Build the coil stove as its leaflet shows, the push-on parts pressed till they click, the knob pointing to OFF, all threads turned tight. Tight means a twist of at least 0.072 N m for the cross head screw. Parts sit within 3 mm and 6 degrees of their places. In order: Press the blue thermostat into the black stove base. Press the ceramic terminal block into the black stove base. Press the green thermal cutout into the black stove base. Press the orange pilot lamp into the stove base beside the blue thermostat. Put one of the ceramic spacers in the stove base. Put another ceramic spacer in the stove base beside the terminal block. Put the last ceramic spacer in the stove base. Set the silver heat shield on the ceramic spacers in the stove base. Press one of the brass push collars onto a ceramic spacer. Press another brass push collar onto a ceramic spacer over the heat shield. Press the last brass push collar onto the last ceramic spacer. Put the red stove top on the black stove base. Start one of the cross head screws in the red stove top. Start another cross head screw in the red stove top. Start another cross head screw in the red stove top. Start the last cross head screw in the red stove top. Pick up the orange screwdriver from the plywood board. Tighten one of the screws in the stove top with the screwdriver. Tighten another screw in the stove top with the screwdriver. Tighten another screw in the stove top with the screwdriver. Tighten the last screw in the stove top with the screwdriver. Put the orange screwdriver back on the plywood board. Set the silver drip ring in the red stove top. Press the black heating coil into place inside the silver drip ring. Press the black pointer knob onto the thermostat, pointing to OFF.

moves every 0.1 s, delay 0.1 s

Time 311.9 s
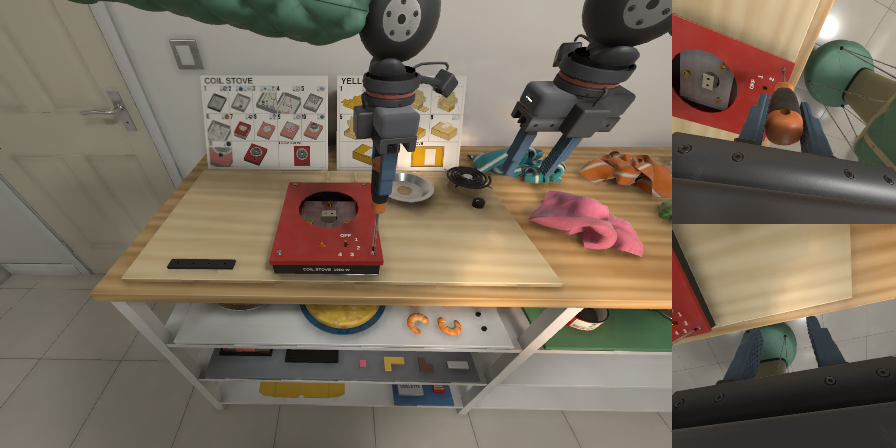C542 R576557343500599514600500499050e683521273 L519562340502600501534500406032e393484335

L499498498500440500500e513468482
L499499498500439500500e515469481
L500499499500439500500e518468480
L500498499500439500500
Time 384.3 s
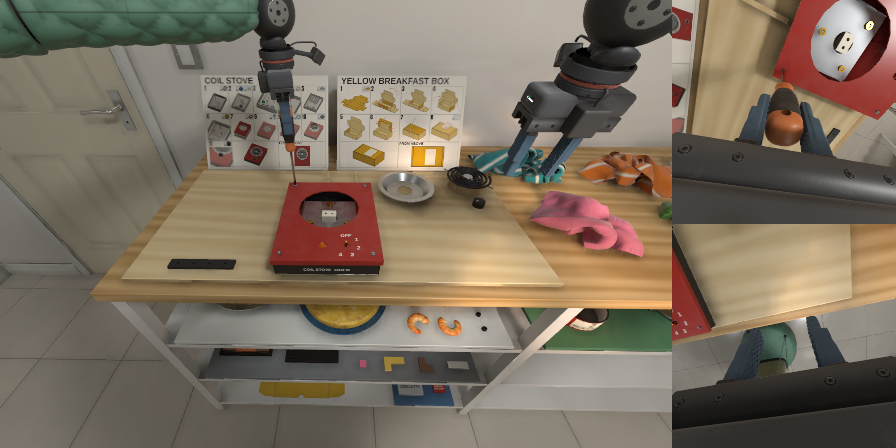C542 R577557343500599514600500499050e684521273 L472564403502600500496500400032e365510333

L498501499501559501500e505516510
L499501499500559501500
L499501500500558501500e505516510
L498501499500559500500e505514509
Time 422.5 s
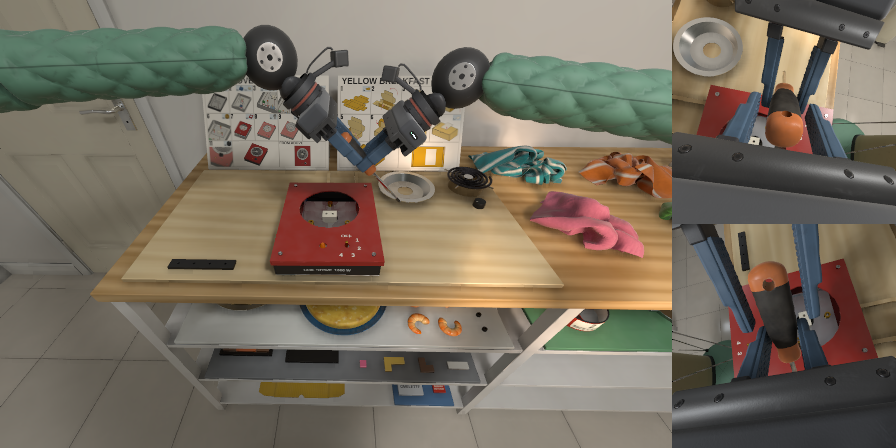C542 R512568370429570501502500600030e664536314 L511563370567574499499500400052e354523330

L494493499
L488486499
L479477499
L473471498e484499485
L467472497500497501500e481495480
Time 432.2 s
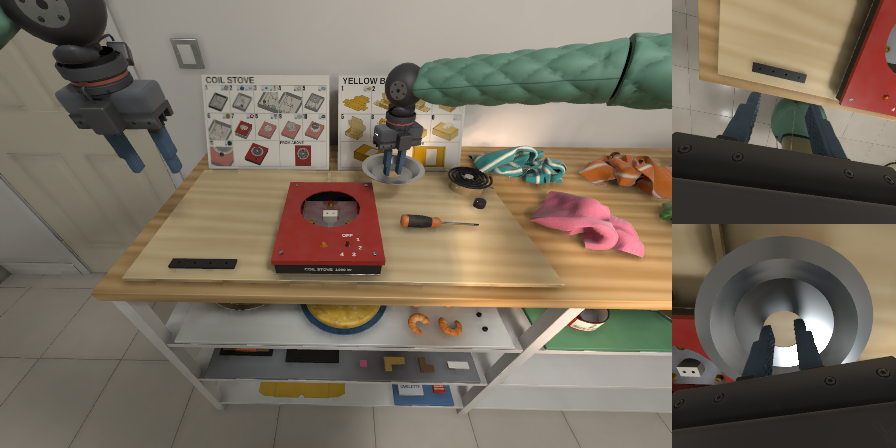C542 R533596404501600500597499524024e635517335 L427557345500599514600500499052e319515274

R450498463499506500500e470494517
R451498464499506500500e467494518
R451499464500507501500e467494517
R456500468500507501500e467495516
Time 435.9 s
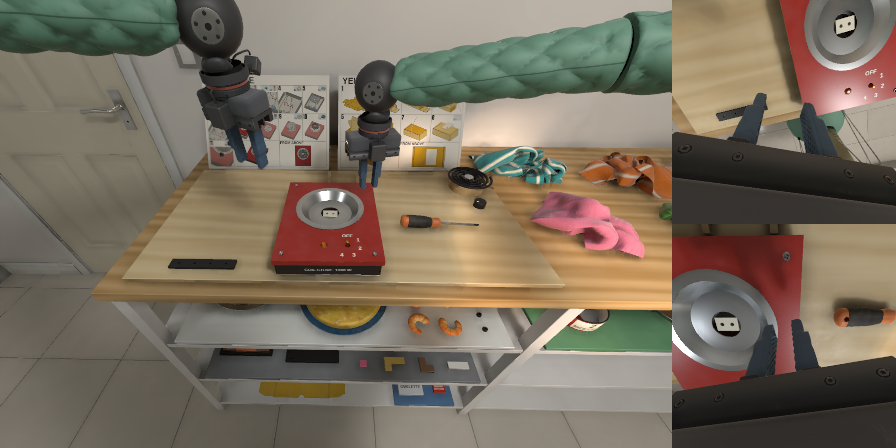C542 R526591386500600500597501524019e638513331 L466565367506600508584500446040e347500311

R562498514500489500500e536515477 L553509529500523500500e550503550
R563499515500489500503e534516476 L555510530500523501497e553505549
R561499515500490499500e530515478 L554510529500522501500e554509546
R561499515500490499500e527515479 L553510529500522501497e554511543
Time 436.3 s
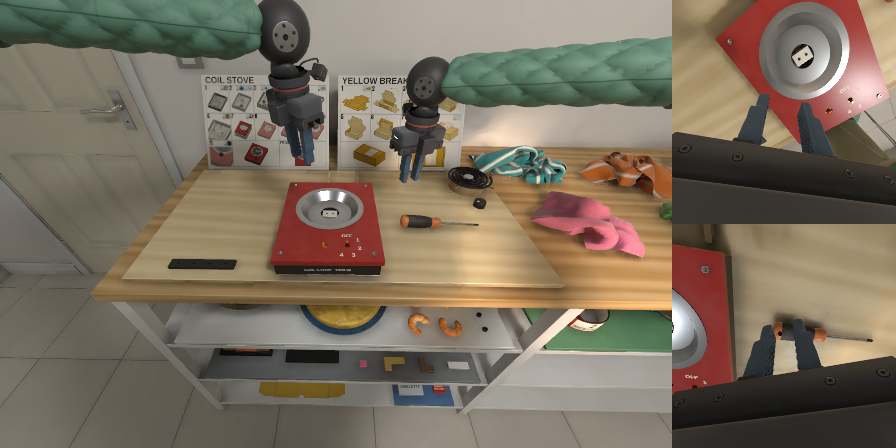C542 R552591393499600500592501539022e654519319 L489570380506600505561500421034e368501331

R560498515500490499500e525514479 L552509529500522501500e554513540
R561498515501490500500e522514480 L552509529500522501497e556517538
R559498515501490500500e519513481 L551509529500522500500e556518534
R559497515500490499503e516512484 L551510530500523500497e558519531
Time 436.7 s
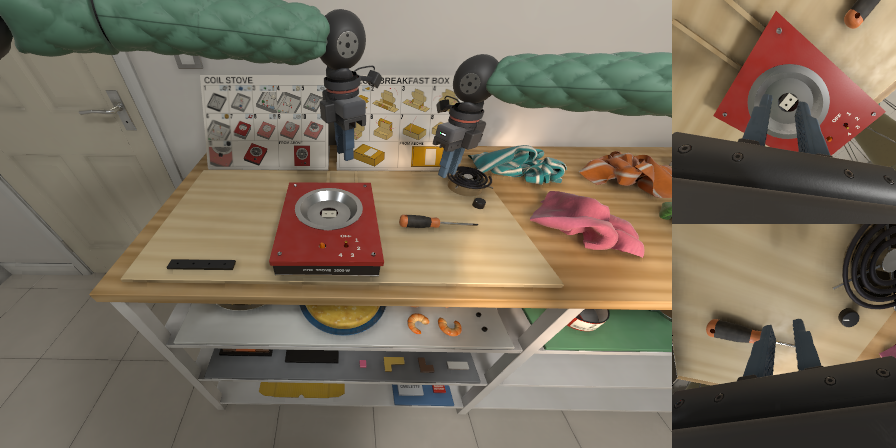C542 R577591400499600500585501553022e665524308 L511574392506600501533499406028e390505345

R559497515500489499500e514512486 L551509530500523501500e560520529
R559498515500489499500e512511487 L551509530501523501500e563522527
R555499513501490500500e510510490 L551509530501522501500e564523523
R548498511501492500500e506509494 L551510530501522501500e565524520
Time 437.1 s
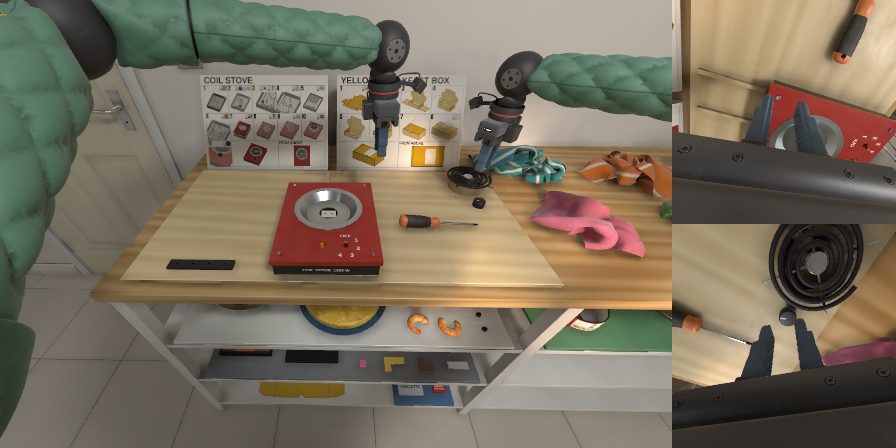C542 R602591406499600500576501565025e671528300 L533579405504600499500499400025e414512355

R535497508500494499500 L551509530501522501500e569526517
R522497505500496499500 L550509530501522501500e572526513
R509497502 L551509531501523500500e575527509
R503497500 L552509532502523500500e579528505
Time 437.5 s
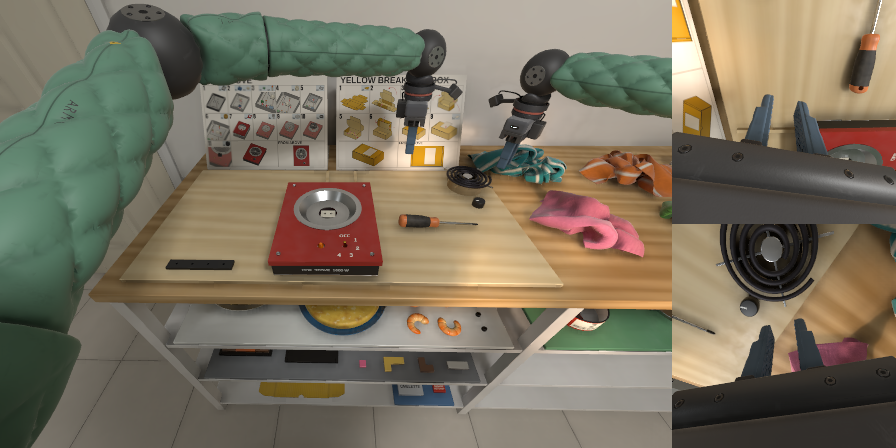C542 R613591409500600500572501570025e673529297 L555584418502600498467498405025e441520360

R499498499 L551509531502522501500e580529498
L550509530502522501500e588531494
L545507527502520501500e584531487
L539506524502518501500e584530481
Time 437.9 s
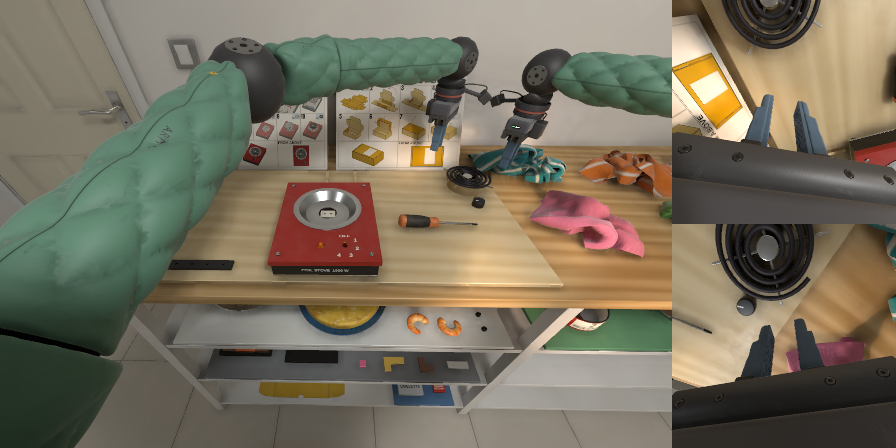C542 R613591409500600500572500570025e672529297 L576589431500600498440499420025e471530358

L528503518502513500500
L518501511502509500500
L506499506
hold
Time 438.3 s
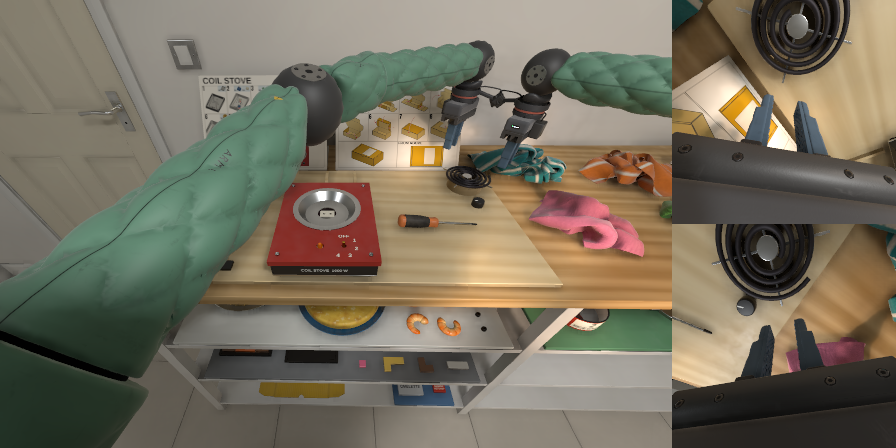C542 R612591409500600500572500570025e672529297 L586591437500600499429499430025e488535353

L497498500501500500500
hold
hold
hold
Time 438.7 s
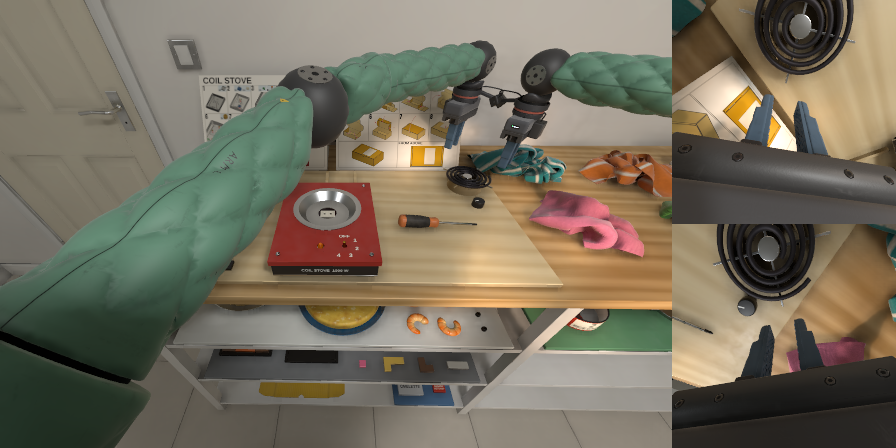C542 R612591409500600500572500570025e672529297 L586591437500600500429500430025e489535353

hold
R498497499
R497497499
hold
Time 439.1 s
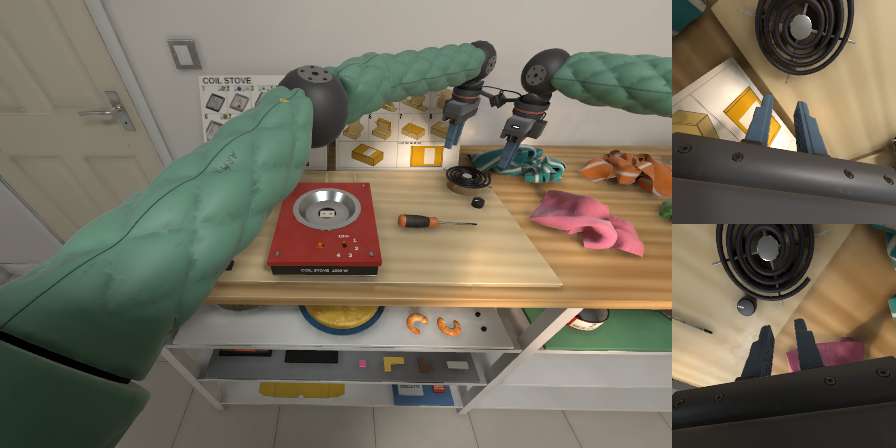C542 R612591409500600500572500570025e672529297 L586591437499600500429500430025e489535353

hold
hold
R499505499 L497506497
R498514499 L497514496
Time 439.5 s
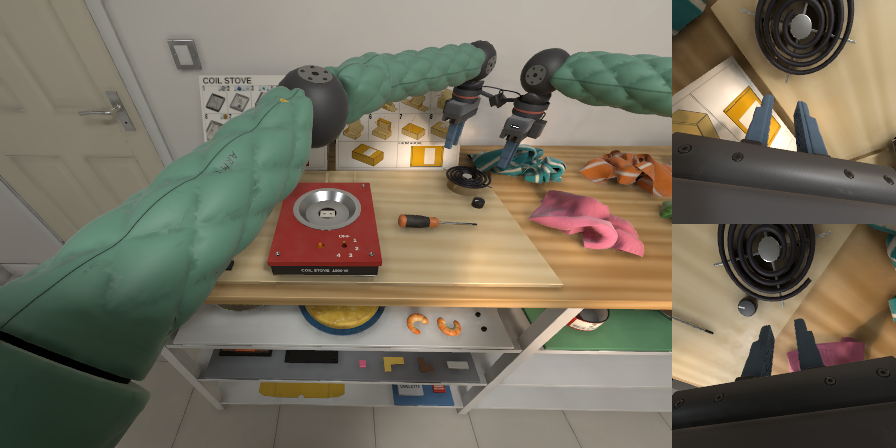C542 R612592409500600500572500570025e672529298 L585592437499600500429500430025e488536353

R498522499 L496523497
R498526499500499500500 L496527497
R499527498e497511508 L497527497
R499524498e497509508 L498524497500500499500e516522496
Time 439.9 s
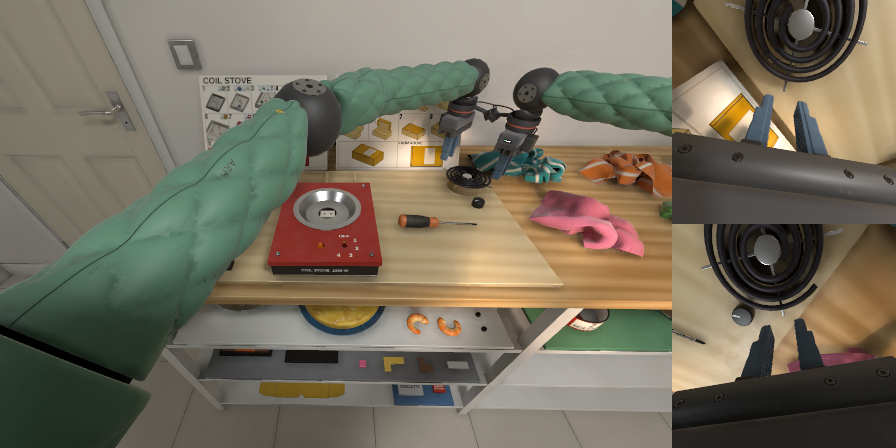C542 R612602409500600500571501570025e672533298 L585602437500600500429500430025e486541355

R499519498e497509508 L498519497e517518495
R499513499e496509509 L498513498
R499506499e496506508 L498506498
R499501499
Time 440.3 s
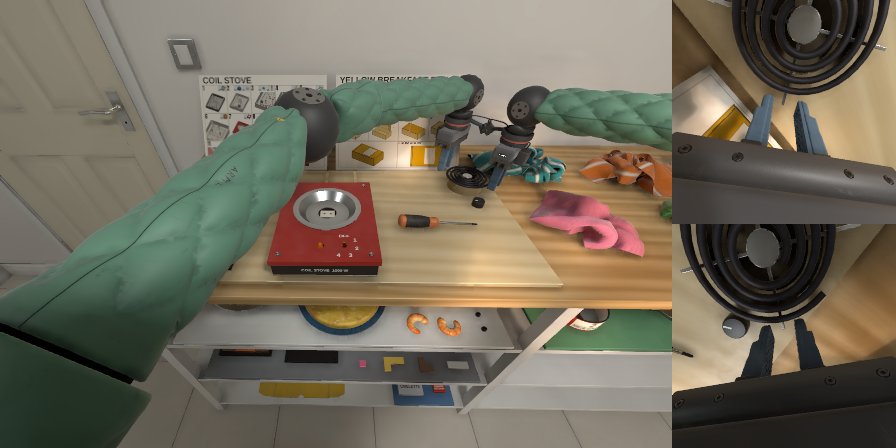C542 R612609409500600500571501570025e672535299 L585609436500600500429500430025e485543355

hold
R499498499501500500475 L499499498500500500475
hold
hold
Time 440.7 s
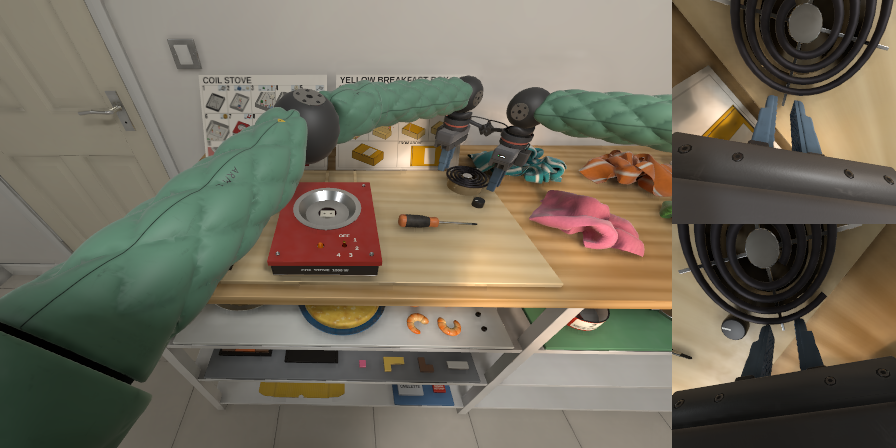C542 R612609409500600500571500570014e673535299 L585609437500600500429500430002e486544355

L498498498
hold
hold
R498492499 L498491498
R498484499 L498483498
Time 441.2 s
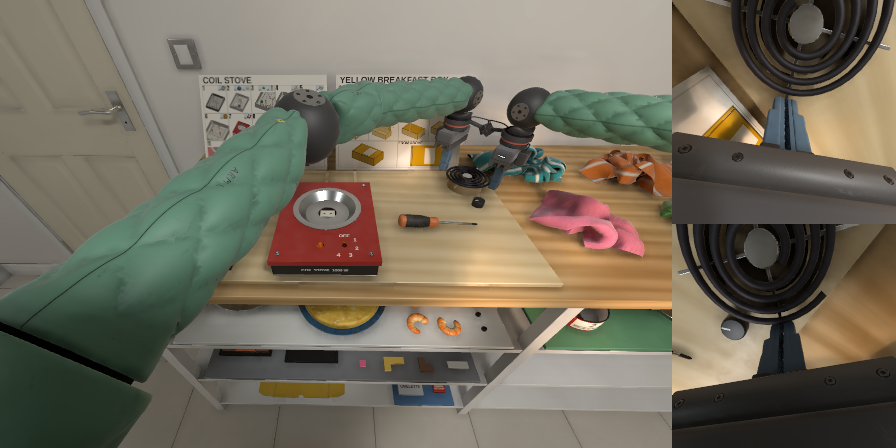C542 R612609409500600500571500570002e673535298 L585609436500600500429500430002e485543355

R499473498 L499473498
R499465498 L498466497
R497462498e494488506 L496462497
R492464496 L492464496
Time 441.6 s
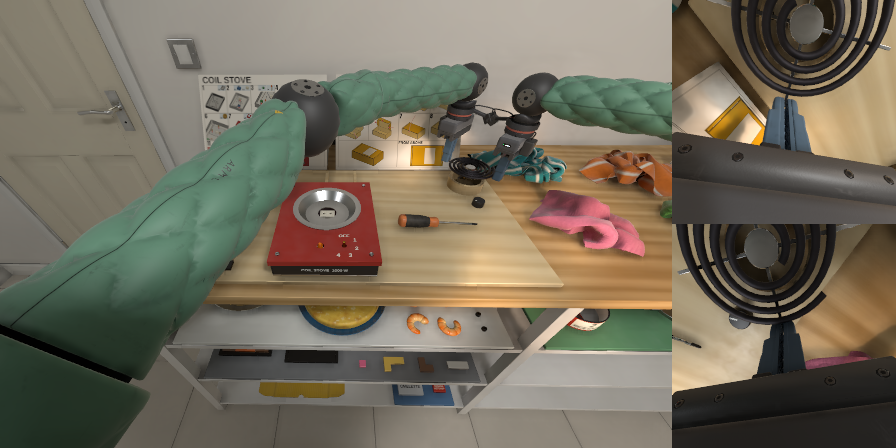C542 R612598409500600500571500570002e672531297 L584598436500600500429500430002e484537355

R480471492 L480472491e490490503
R467482486 L467483485e466489509
R456491482 L456492482e452491512
R452495479 L452496479e449495511
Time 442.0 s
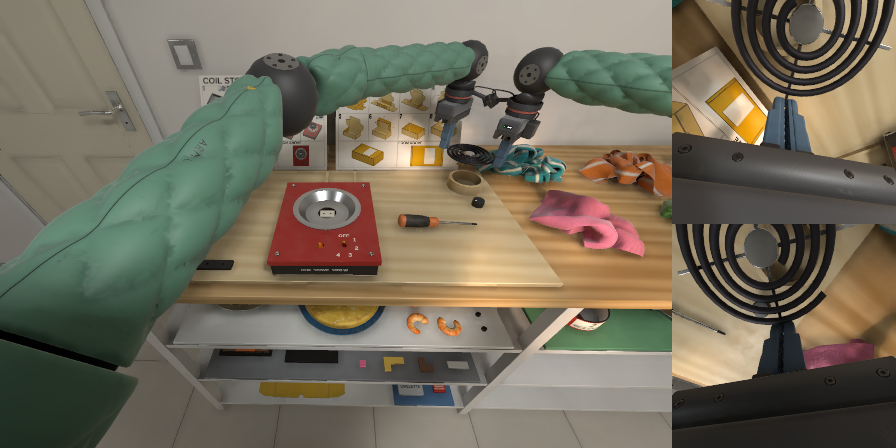C542 R602589405500600501571500570002e670527299 L575589433500600501429500430002e466529359

R452497478 L452498478e450498508
R453498478 L453498478e452498505
R454498479 L453499478e453499503
R454498479 L453499478e453501501
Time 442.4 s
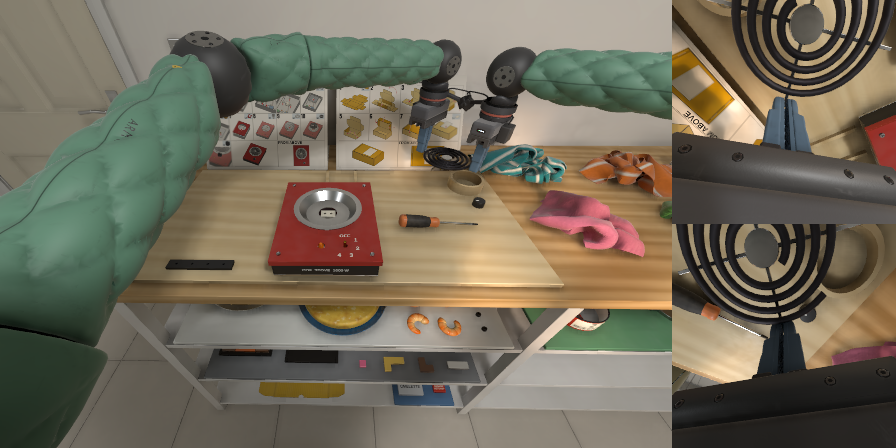C542 R583588396500600501571499570002e668524303 L556589424500600501429501430002e442524361

R452498479 L451498478e454502500
R451498479 L451498478e456501498
R452498479 L452498479e457501496
R452499479 L452498478e456502494
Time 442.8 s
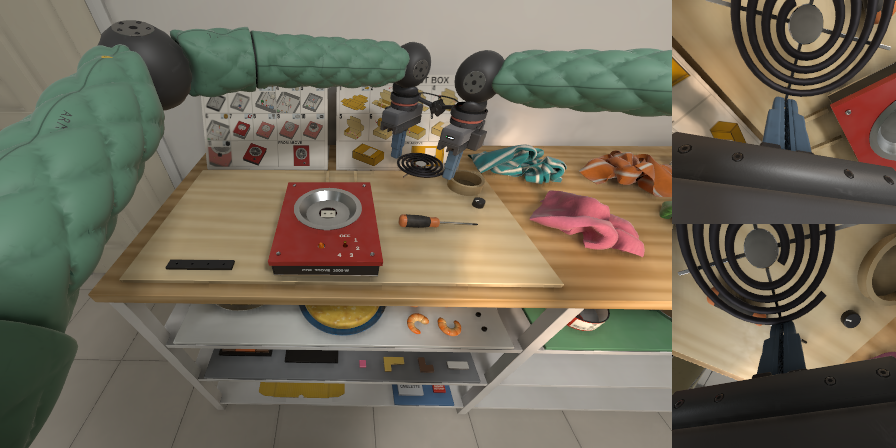C542 R564589388500600501571500570002e662521310 L537589415500600501429501430002e420522359

R452498479 L451498478e456502492
R452498479 L452498478e458503491
R453498479 L453498478499500500500e457504489
R453498479 L453498479e458504488
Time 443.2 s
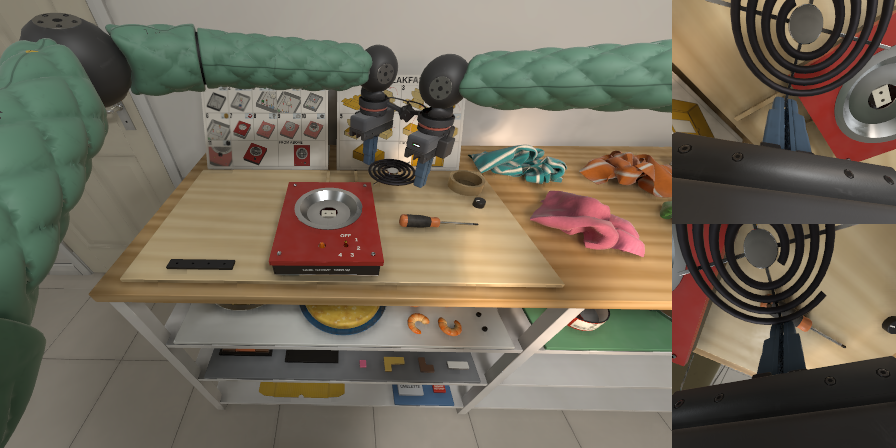C542 R544588380500600501571500570002e652517319 L517589407500600501429500430002e399520354

R452499479 L452498478e456504485
R451498479 L452498479e458505484
R452499479 L453498479e459507483
R455498480 L455498480e461506482
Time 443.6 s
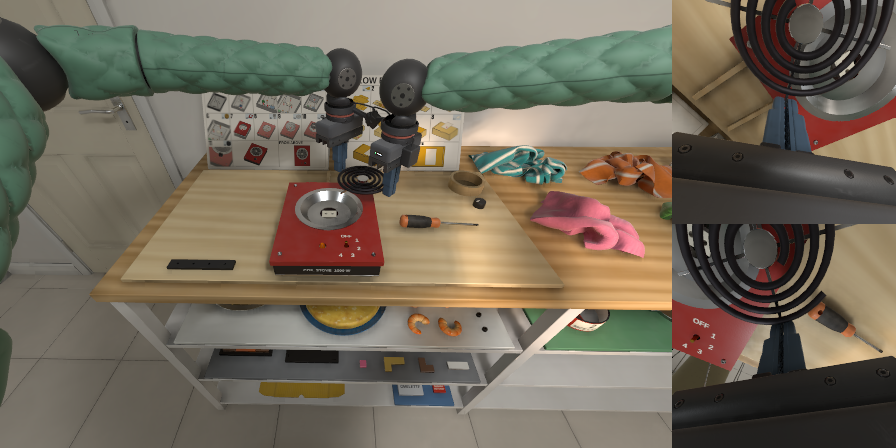C542 R525589371500600501571500570002e640512329 L498589398500600500429500430002e380520346

R461500483 L461499482e467507484
R469503486 L469502485e474507487
R482507491 L482507491
R493511496 L493510495
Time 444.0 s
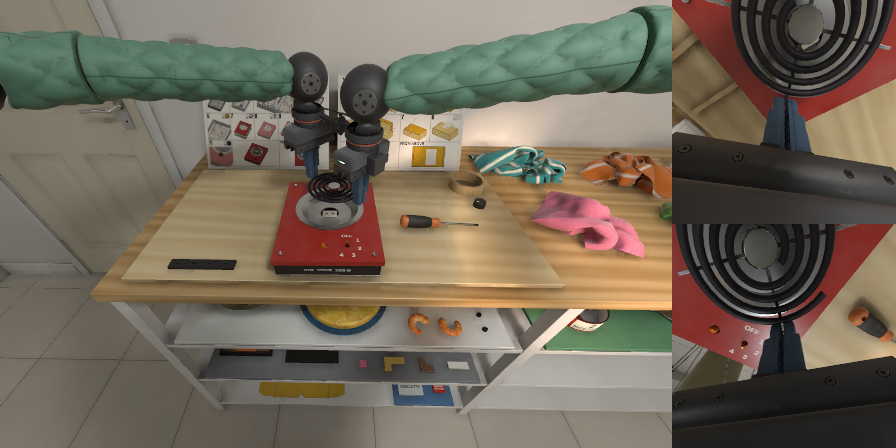C542 R510590365500600501571500570002e631511335 L483590392500600500429500430002e369522339

R500508499 L500507498
R502502500500500500500 L502501499
L502497499500500500500
hold
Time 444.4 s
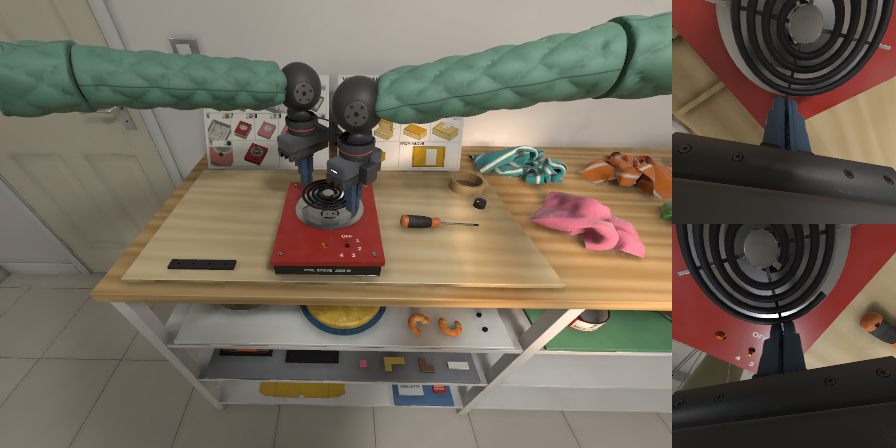C542 R509593364500600500571500571002e630512336 L482593392500600500429500429002e368523339

R501498499500500500500 L501498498
R502504499 L502503499
R502509499 L503509500
R502512499 L503512500
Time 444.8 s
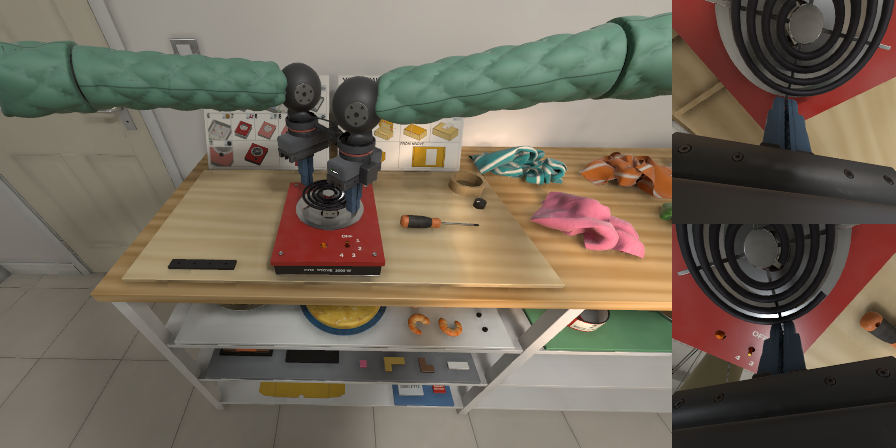C542 R510594364500600500571500571002e630513337 L482595392500600500429500429002e368524340

R502512499 L502511499
R501510499e497507504 L501509498
R500507499 L501507498e504506504
R500503499 L500503499e505504504
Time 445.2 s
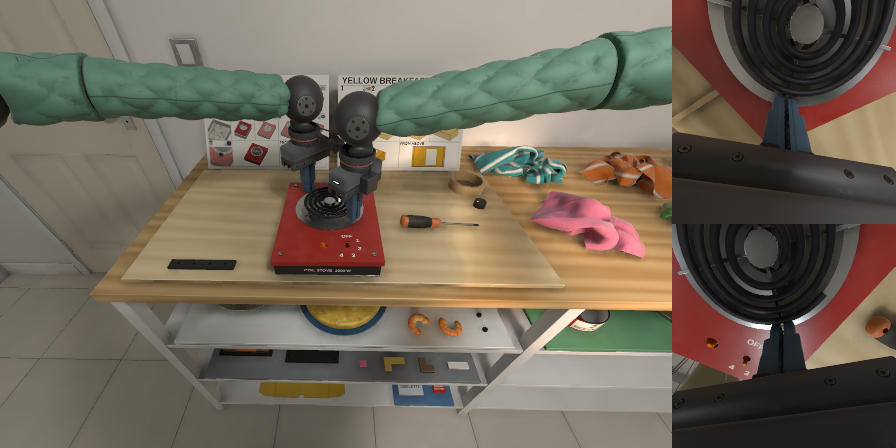C542 R510599364500600500571500571002e630515337 L483600391500600500429500429002e368526340

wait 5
R501499499
hold
hold
hold
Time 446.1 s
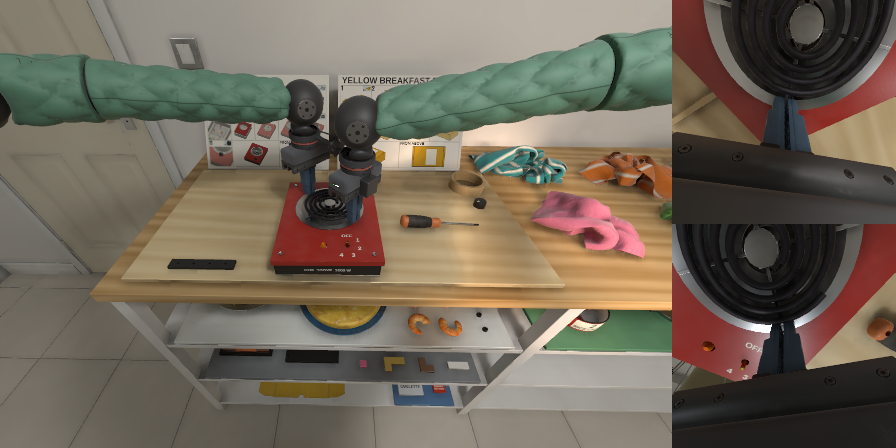C542 R510600364500600500571500571002e630515337 L483600392500600500429500429002e369526341

R501502499 L500501499
R501505499 L499504498
R501507499 L499506498
R501507498 L500506498
L500507499
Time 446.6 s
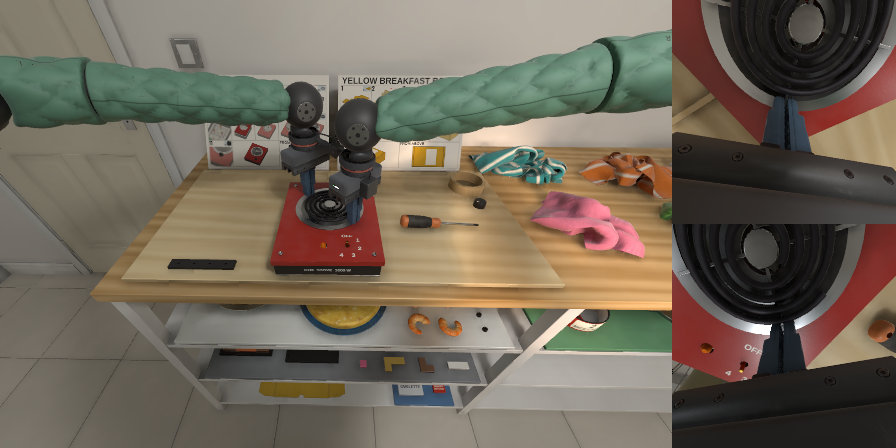C542 R510602365500600501571500571002e630516338 L483602392500600500429501429002e369527341

R501507498
hold
hold
R501502498 L500501498
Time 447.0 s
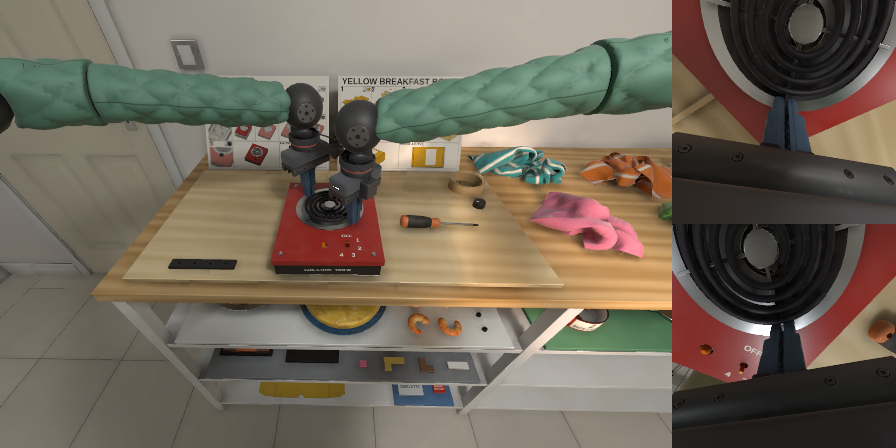C542 R510602365499600501571500571002e630517338 L483602393500600500429500429002e369527342

R501498498 L500497498
R501497498
L500496498
hold
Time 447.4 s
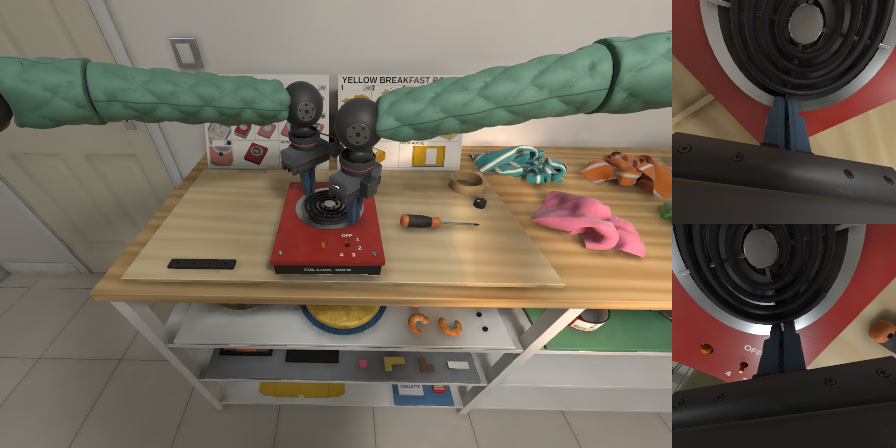C542 R510601364499600500571500571002e630516337 L483601392500600500429500429002e368527340

hold
hold
R501497498500501499518 L500497498500501500518
hold
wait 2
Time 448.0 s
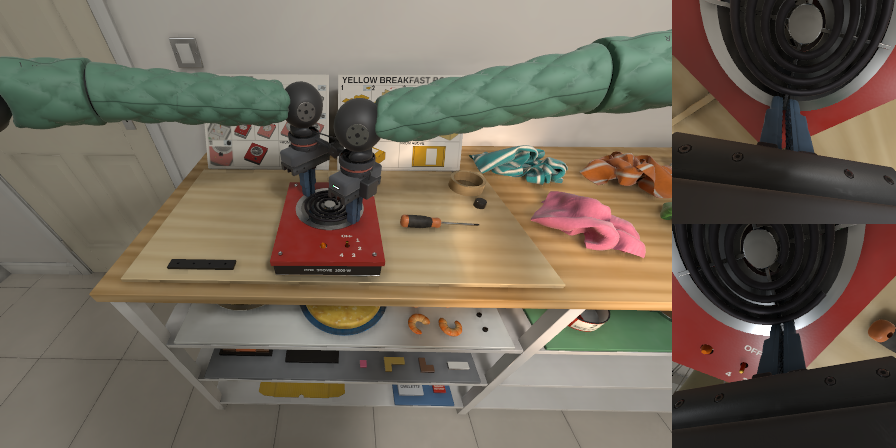C542 R510601364500600500571500570013e630516337 L483601391500600500429500430020e368527340

R500499499500500500500
hold
hold
hold
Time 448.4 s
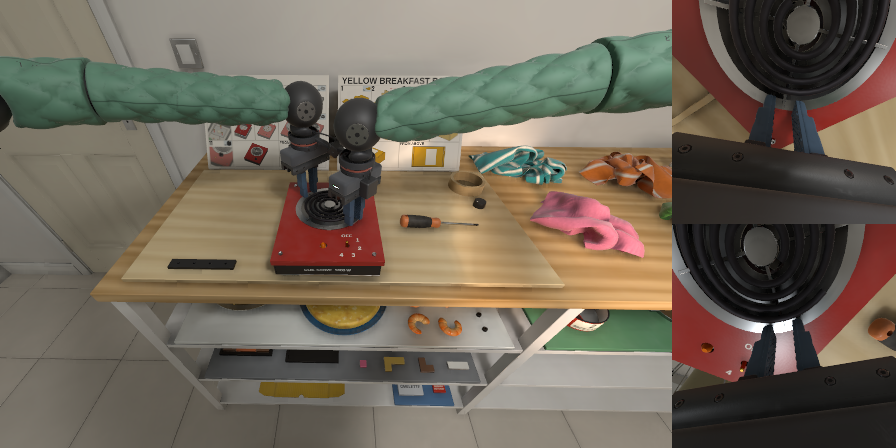C542 R510601364500600500571500570020e630516338 L483601392500600500429500430020e368527341

hold
hold
hold
R501491499 L500490499
R504483500500500500504 L499482498500498500500e503493500
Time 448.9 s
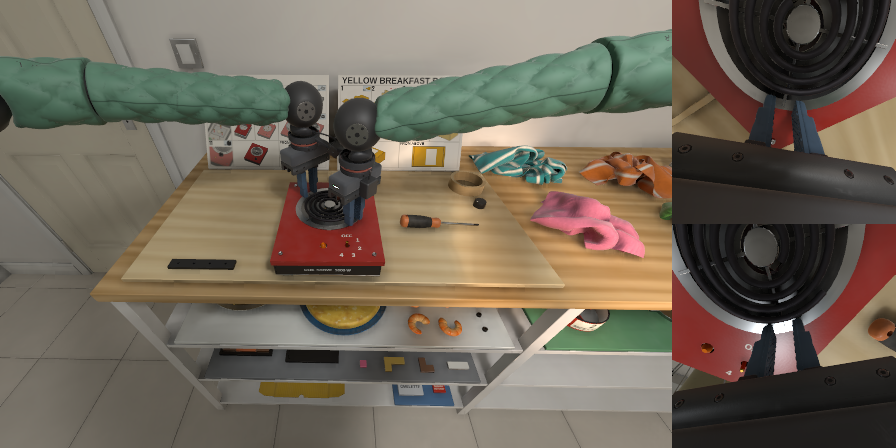C542 R510601364500600500571500570020e630516337 L483601392500600500429500430020e368527340

R518481506500501500500 L493476492500491500500
R534486511500502500506e527502483 L485475484500481499500
R549492517500503500500e536507477 L474473475499468498500
R556496520500503500506e538511475 L466472468499457498500
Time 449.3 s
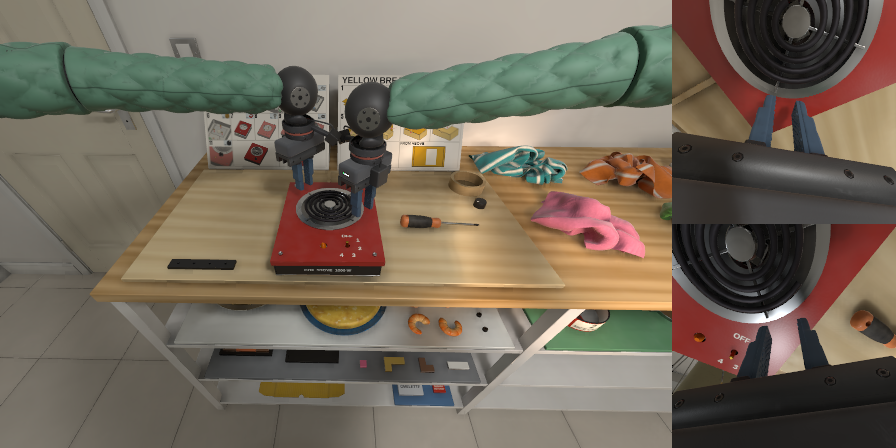C542 R520595368500600500572500569031e640515330 L478592387501600500443501418020e361521334

R560499522500504500500e537515474 L460470464499450497500
R558499521500504500506e533515475 L458470463499448497500
R558499521500503500500e530514475 L456470462499447497500
R558499521500503499506e528513476 L456469462500447497500
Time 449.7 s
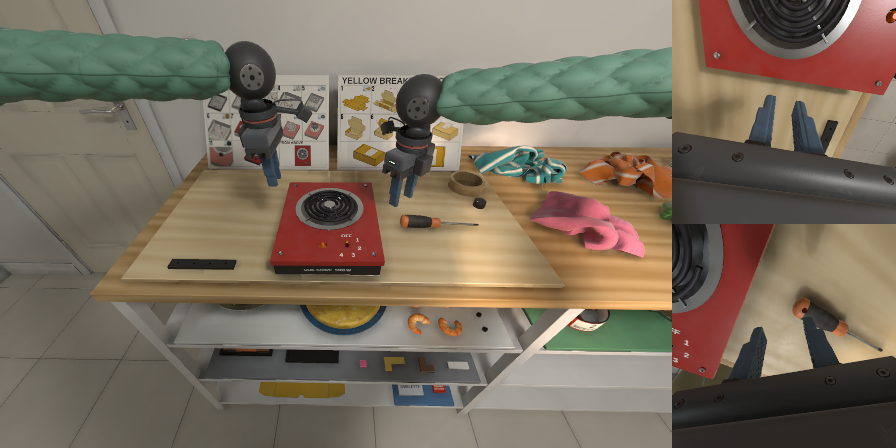C542 R544594378499600500576501565043e657520317 L461580373506600502512501401020e342516314

R558499521500503499500e524513478 L456469462501447497500
R558499521500503499500e522513479 L456470463501447497500
R558499522501504500500e519511480 L457471464501448498500
R560499522501504500500e517511481 L459471465501450499500
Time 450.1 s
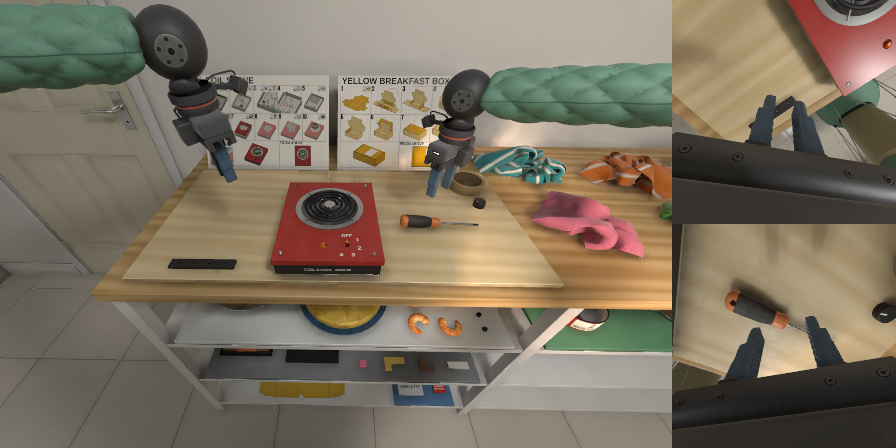C542 R569595387500600500579501562049e668524306 L443568358507599509577500437020e326515292

R560499522500503499500e514510484 L465475470502458499500
R558500521500503499503e511509487 L471480476502466500500
R550502519500503499500e508508491 L480487484501476500500
R541505515500503499500e505507495 L487491489500485500500
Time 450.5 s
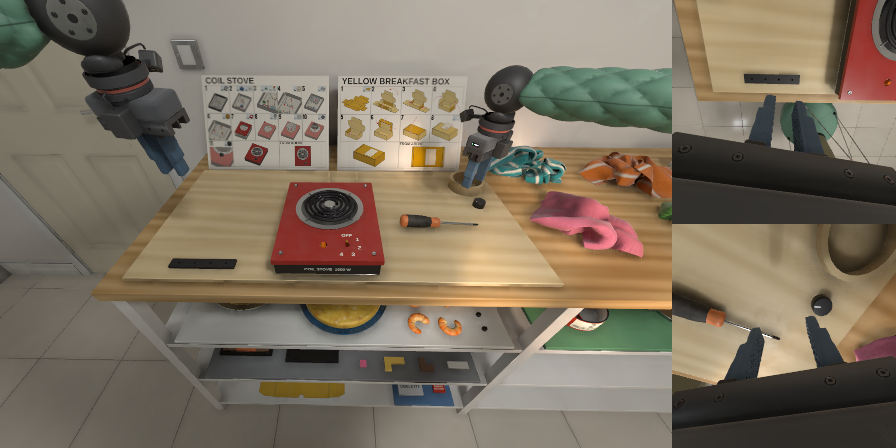C542 R593595397500600500582500558052e674528299 L429558347502599514599500489020e319518277

R524511509 L493495494500493500500
R510514503
R501509500501500500500
hold
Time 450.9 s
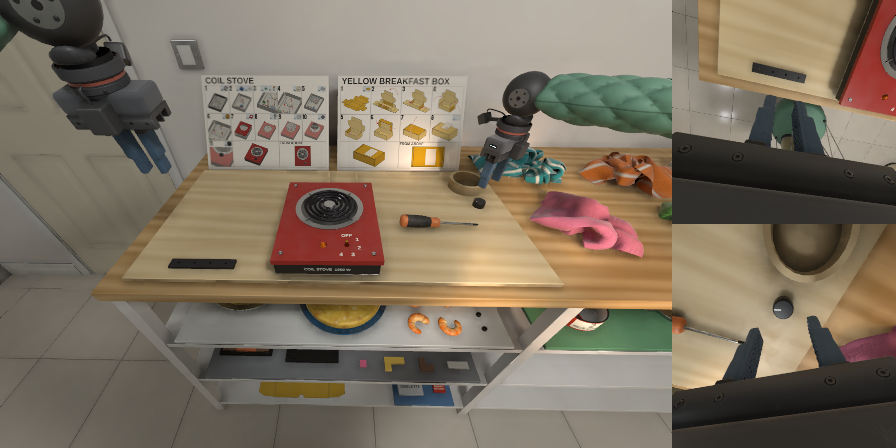C542 R602600400500600499583500556052e675531297 L427557345501599514600500498020e318518275

hold
hold
hold
R500499499
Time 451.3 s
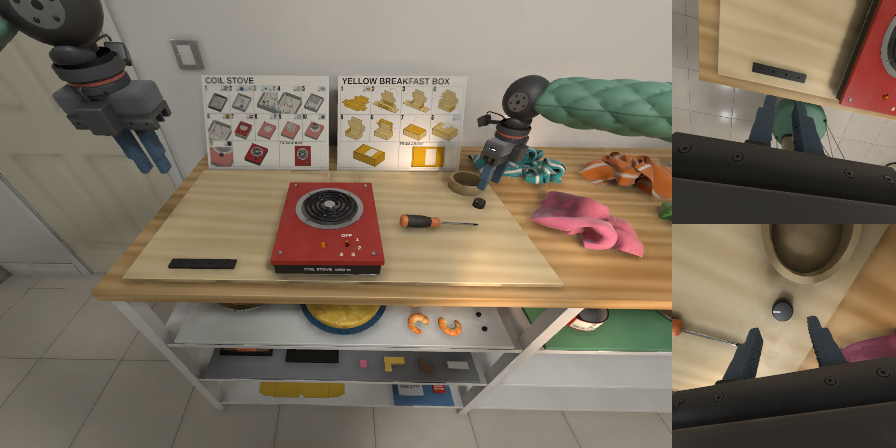C542 R602600400500600500583500556052e675531297 L427557345501599514600500498020e318518275

hold
L499499499
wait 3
R499504498
R499511498
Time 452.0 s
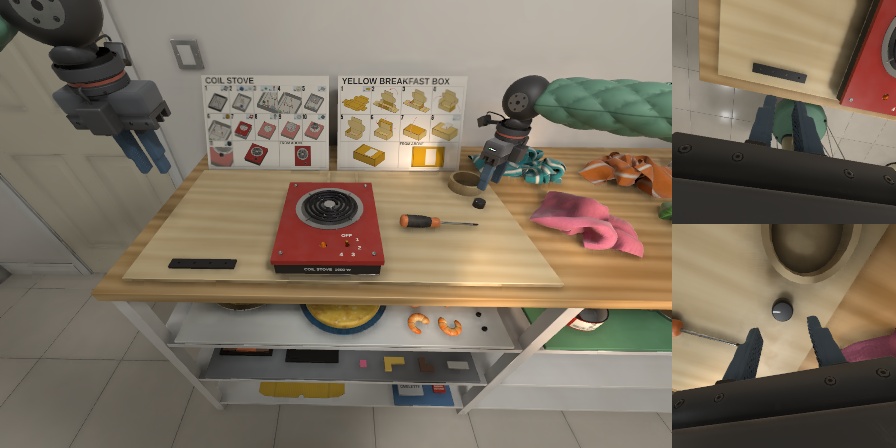C542 R602600400500600500583500556052e675531297 L427557345501599514600500498020e318518275

R499519498
R499524499
R499525499e495507510
R500522499
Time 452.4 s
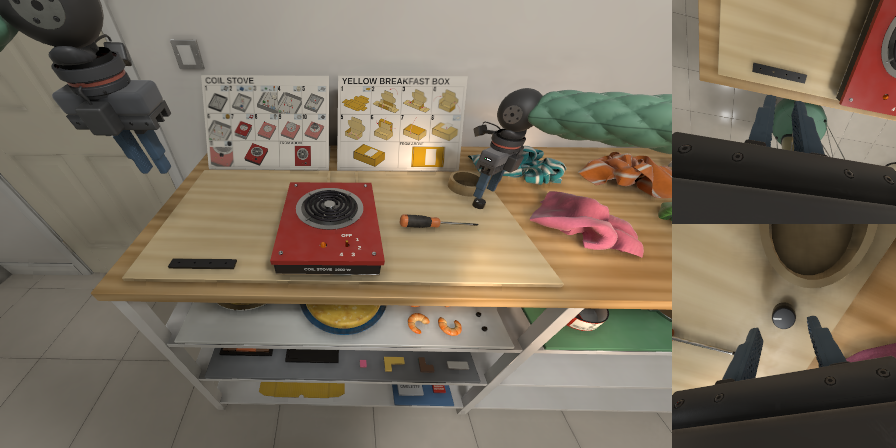C542 R602609400500600500583500556052e675534299 L427557345501599514600500498020e318519275

R500516499500500500500
R500511498
R500505499
hold
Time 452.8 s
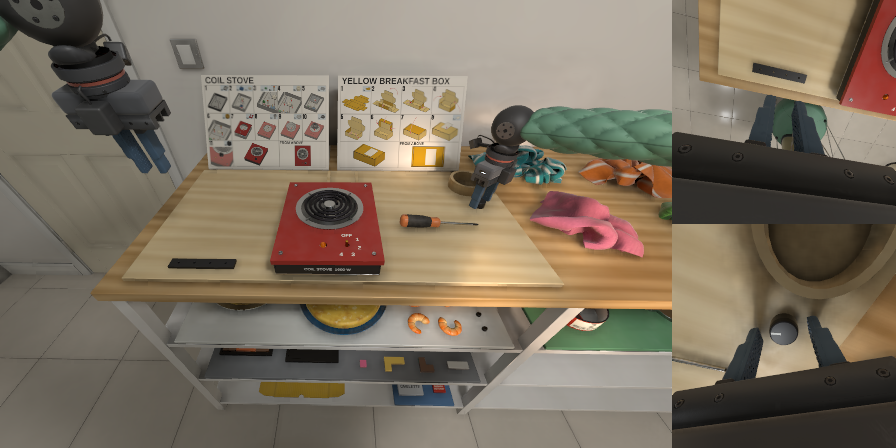C542 R602616400500600500583500556052e675536299 L427557345501599514600500498020e318518275

hold
R499498499500500500460
R499498499500500500460
R500498499500500500460
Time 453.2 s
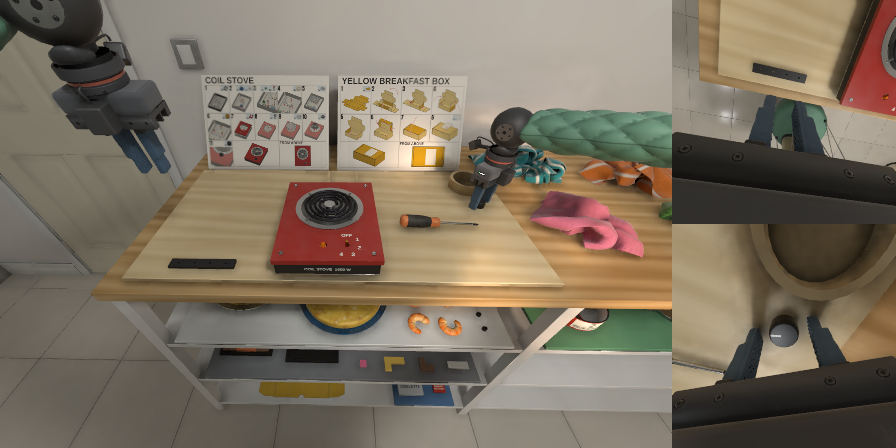C542 R601616400500600500583500556035e675536299 L427557345501599514600500498020e318518275

R500499499500500500465
hold
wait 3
R500490499
R500480499
